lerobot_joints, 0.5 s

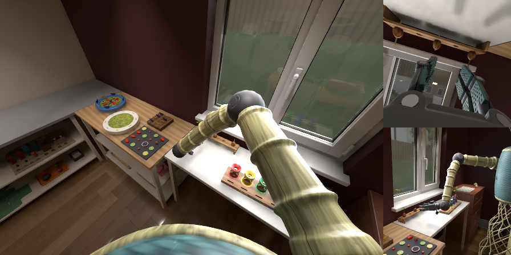R joints 97 -16 33 82 -136 -83 -34, 852 132 940, 89 -35 -28, 36 93 0, 55. Torso joints 812. Base. Camera 131 21 1668, 73 17 -67, 23 -97 0
{"j1.pos": 97.5, "j2.pos": -15.9, "j3.pos": 32.6, "j4.pos": 81.9, "j5.pos": -135.9, "j6.pos": -82.8, "j7.pos": -33.6, "grip.pos": 49, "t1.pos": 812.2, "forward.pos": 0.0, "left.pos": 0.0, "turn_left.pos": 0.0}

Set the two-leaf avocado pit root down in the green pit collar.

{"j1.pos": 87.1, "j2.pos": -19.5, "j3.pos": 33.7, "j4.pos": 56.7, "j5.pos": -136.8, "j6.pos": -73.5, "j7.pos": -46.6, "grip.pos": 49, "t1.pos": 812.2, "forward.pos": -0.1, "left.pos": 0.0, "turn_left.pos": 0.0}
